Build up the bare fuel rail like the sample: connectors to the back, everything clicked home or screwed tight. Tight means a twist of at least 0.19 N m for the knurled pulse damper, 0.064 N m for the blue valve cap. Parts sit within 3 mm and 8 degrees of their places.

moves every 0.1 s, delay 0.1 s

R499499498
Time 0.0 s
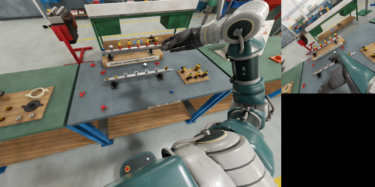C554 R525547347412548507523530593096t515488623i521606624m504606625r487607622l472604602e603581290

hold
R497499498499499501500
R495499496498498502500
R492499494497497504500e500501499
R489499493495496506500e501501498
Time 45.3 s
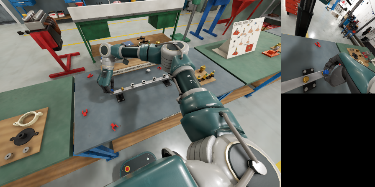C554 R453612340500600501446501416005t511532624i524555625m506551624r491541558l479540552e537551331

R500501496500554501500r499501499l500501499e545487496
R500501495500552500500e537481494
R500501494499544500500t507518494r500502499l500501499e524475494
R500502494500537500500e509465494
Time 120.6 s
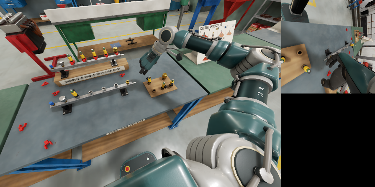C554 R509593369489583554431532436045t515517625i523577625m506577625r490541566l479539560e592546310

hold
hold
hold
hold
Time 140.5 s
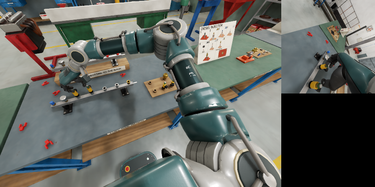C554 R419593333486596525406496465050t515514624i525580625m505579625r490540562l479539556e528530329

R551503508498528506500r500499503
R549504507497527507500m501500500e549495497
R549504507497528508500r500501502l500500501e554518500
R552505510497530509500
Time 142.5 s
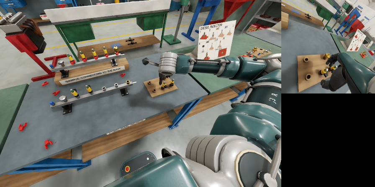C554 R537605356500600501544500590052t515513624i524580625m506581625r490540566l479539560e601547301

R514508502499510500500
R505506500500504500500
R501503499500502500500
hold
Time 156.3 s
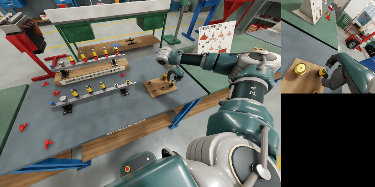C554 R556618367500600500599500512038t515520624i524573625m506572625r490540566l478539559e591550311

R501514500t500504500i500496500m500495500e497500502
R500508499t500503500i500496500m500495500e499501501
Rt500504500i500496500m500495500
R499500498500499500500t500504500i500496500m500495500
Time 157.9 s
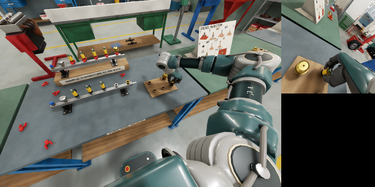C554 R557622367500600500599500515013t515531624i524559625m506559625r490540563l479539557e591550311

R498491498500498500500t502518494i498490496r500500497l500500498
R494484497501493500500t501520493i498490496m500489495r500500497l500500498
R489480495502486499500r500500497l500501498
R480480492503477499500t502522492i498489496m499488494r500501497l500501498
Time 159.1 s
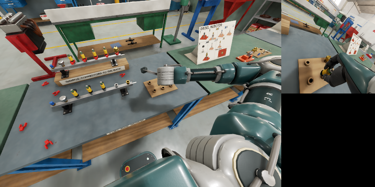C554 R527607354499598521522480595012t515531624i524558625m506559625r490542556l478542551e601548301

R466492483505462495500e511503486
R465493487504461495500e508501488
R464493490503461494500
R463492493502462493500
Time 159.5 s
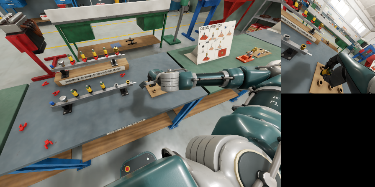C554 R512604349495597525464474590012t515531624i524558625m506559625r490542556l478542551e604548298

R462491497500462493500
R461492501498461493500
R461492504498462493500e479481521
R463492505497464494500
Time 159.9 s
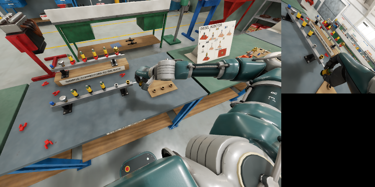C554 R495601348492598521419482555012t515531624i524558625m506559625r490542556l478542551e597542305

R466492507496467494500
R467492508496469494500
R466491507496469494500e463500528
R465492506496467494500
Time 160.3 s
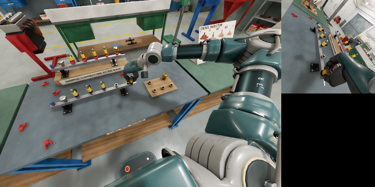C554 R481598352494599512401493512012t515531624i524558625m506559625r490542556l478542551e583536316

R463493505495464495500
R461493503495463495500
R464495501496465496500
R470498499497470497500e447507516
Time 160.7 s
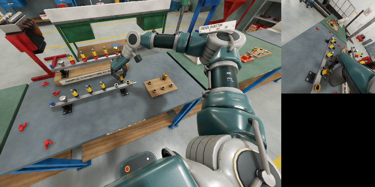C554 R466595353498600502408499460012t515531624i524558625m506559625r490542556l478542551e560541328

R479502498498478498500
R487504498499485499500
R494504499
R498503499500498499500
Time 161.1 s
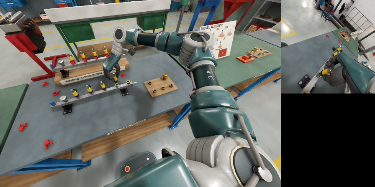C554 R459597353499600500420499440012t515531624i524558625m506559625r490542556l478542551e547543331

R500502498
hold
R499501499
R499501499t501527489r500501500
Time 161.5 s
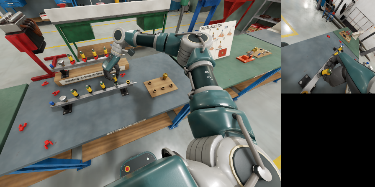C554 R459598353500600500421500439012t515531624i524558625m506559625r490542556l478542551e547543331

hold
hold
R499502498502499500500
R499504498503499500500
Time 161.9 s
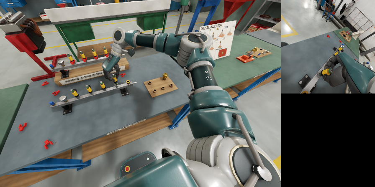C554 R459599353500600501421501439012t514532624i524558625m506559625r490543556l478542551e547544331

R498508498503500500500
R498510498502500500500
R499512498
R499513498501500500500t502526490m499485492
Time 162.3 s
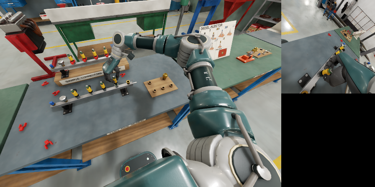C554 R459603353500600504421502439012t514532624i524558625m506559625r490543556l478542551e547545331

R499513498
R500511499
R500511499e499502500
R499513499e496503501
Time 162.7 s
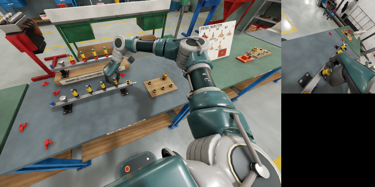C554 R458606353500600504421503439012t514531624i523557625m505558624r490543556l478542551e546547332

Rt504528489m500487494
R499510500
R500506500
R500501499
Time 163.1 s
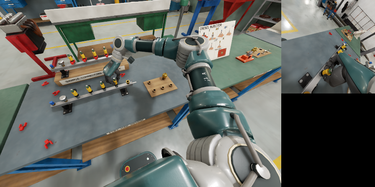C554 R458606354500600504421503439012t515531624i523557624m505558624r490543556l478542551e546546332

R499497499
R499495499
R499495499
hold
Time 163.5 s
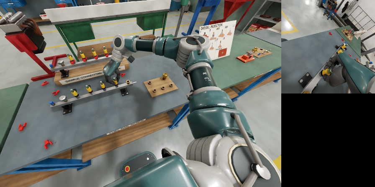C554 R459605353501600504421503439012t515531624i524557625m505558625r490543556l478542551e546546331

hold
Rt501514496i499494498m500493497
R499497499t501500500i500499500m500499500
R499498499t500499500i500501500m500501500
R499498499t500499500i500502500m500502500
R499495499t500499499m500502499
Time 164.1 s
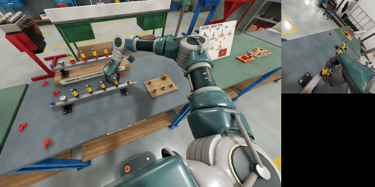C554 R459605353500600504421503439016t515529625i524560625m505560625r490543556l478542551e547546331

R500490499t500498500i500502500m500503500
R503481499501500500500t500493500i500510500m500509500r500498503l501498502
R509475500503500502500t500489500i499516499m501514500r500497504l500499503
R521476504506500504500t500485500i499518500m501517500r500498507l500498506e527489494
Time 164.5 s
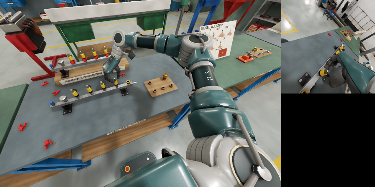C554 R461597353499600506421503439033t515522624i524570625m505569625r490541559l478540553e550543330

R534482509509500506500t500485500i500516500m501517500e540492490
R545492512513500508500r500500504l500500503e552500485
R552502514515500509500r500500502l501500502e557508480
R554506516515500508500r500500502e555511476
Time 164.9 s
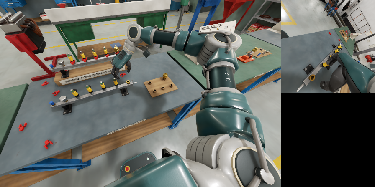C554 R478594360488596524420505440063t515508624i524585625m506586625r490540565l478540558e571542324

R554508516513501505500i500501500e547510475
R553508517511501502500l500500501
R552508517508502501500
R552508518505502500500
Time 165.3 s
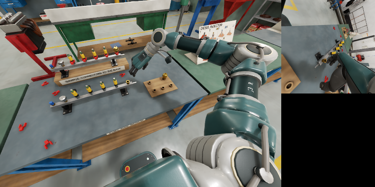C554 R502597368484590541419511443064t515507624i524586625m506586625r490540566l479539559e589546313

R553507518503501500500e522506481
R554507519502500502500e518506484
R554507519501499504500e514505486
R554508518500498506500
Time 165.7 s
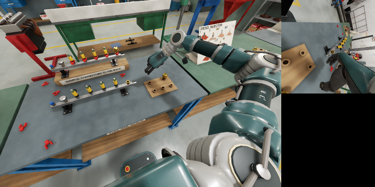C554 R526601377481588544418510443064t515507624i524586625m506586625r490540566l479539559e597549306

R552508518500498508500
R546510516501498508500
R538511513502498507500
R526511508502498505500
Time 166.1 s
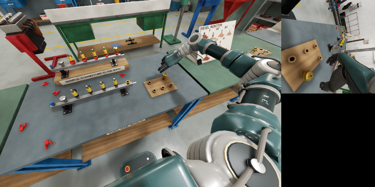C554 R546605384470585544419502441065t515507624i524586625m506586625r490540566l479539559e599553303

R515510504502499503500
R506507502
R502504500501500500500
hold
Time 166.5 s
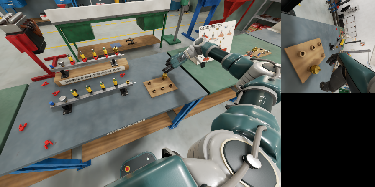C554 R550608386467583545420500440065t515507624i524586625m506586625r490540566l479539559e599554303

R499500498500500500500
hold
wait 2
R499503498500499500500t500505500i500495500m500495500
R498509497
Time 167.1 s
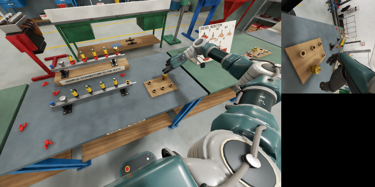C554 R550609386466583545420500440062t515508624i524585625m506585625r490540566l479539559e599554303

R496516497500498500500t500505500i500495500m500495500
R495521497500498500500t500504500i500495500m500495500
R495522498t500504500i500495500m500495500e494504507
R496520499500499500500t500504500i500495500m500495500
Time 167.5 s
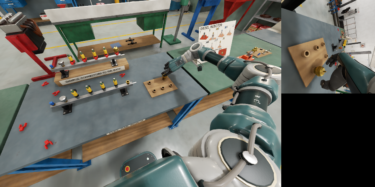C554 R548618385465583544422500438049t515514624i524578625m506578625r490540566l479539559e597556305

R497512500t500504500i500495500m500495500
R498506499t500504500i500495500m500495500
R499502499t500504500i500495500m500495500
R499500499500501500500t499504500i500495500m500496500
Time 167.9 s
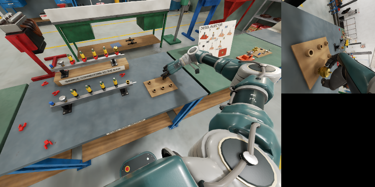C554 R548621386465583544422500437038t516519624i524572625m506572625r490540566l479539559e596557306

Rt499504500i500495500m500496500
R499499498500502500500t500504500i500501500m500496500
Rt500505500m500496500
Rt501500500m500495500
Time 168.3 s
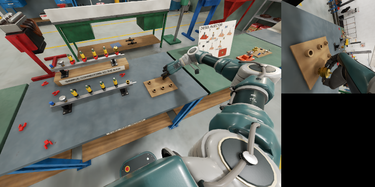C554 R548621386466583544421500439032t515522625i524571625m506568625r490540566l479539559e596557306

R500499498500501500500t501506499i499495500m500497499
R499499498500502500500t502518495i499489498m500492496r500500498l500500498
Rt502530490i498485496m500488494r500500497l501500497
Rt503531489i498485495m499487494r500500497
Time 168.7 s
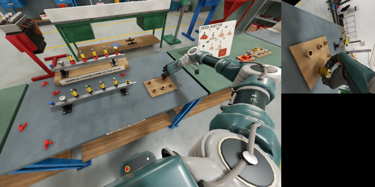C554 R548621386466583545420499441028t515524624i524568625m506566625r490540564l479539558e597557305

Rt503531489i498484495m499485494r500500497l501501498
Rt503530490r500500497l500500498
Ri499485496r500500497l500500498
Rr500500497l500500498
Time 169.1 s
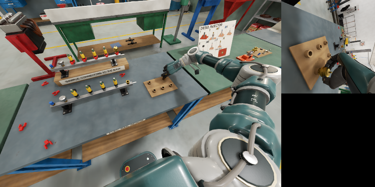C554 R548621386466583545420499440027t515525624i523567625m506566625r490540560l479540555e597557305

R500498499
R499494499r500501497l500501498
R495487497501500499500
R488479494501501498500
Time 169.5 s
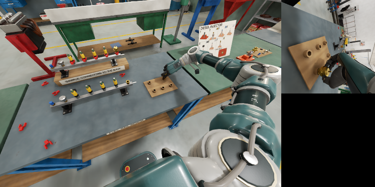C554 R547619385467583545420500440025t516526624i525568625m505565624r490541557l479541552e598556305

R477475489501501498500t501528490r499501499l500501499
R464475484501502497500
R455477481501502497500
R449480480501502497500r500502499l500500499e499492502
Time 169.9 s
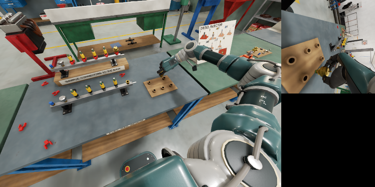C554 R533609380471584547418504443025t515527624i525567625m505565624r490542556l478542552e600553303

R447483479501501498500e495492506
R447484478e492494509
R448484478500499501500e489496511
R448483479500499502500e487495513
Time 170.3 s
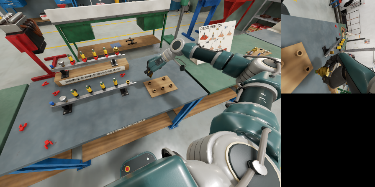C554 R510602372473584547418506443025t515527624i525567625m505565624r490543556l478542551e596551306

R449484479499498503500e484495515
R449485479499498503500e482494516
R453488480499498503500e482495515
R458491483e481496515
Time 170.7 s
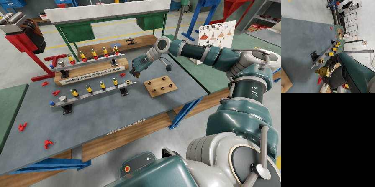C554 R489596364468583545419501441025t515527624i525567625m505565624r490543556l478542551e589547313

R468496486i497484495e484499512
R478501490500499501500e489500508
R488504494e494500504
R496504497
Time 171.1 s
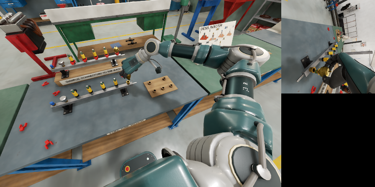C554 R478596360467583545420500440024t515527624i525567625m505565624r490543556l478542551e583547317

R499502498
R499501498
hold
R499501498
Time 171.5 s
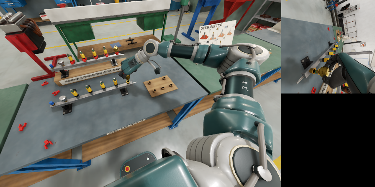C554 R478597360467583545420500440024t515526624i525567625m505565624r490543556l478542551e583547318

hold
hold
R500499499
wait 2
R500500499499500502500
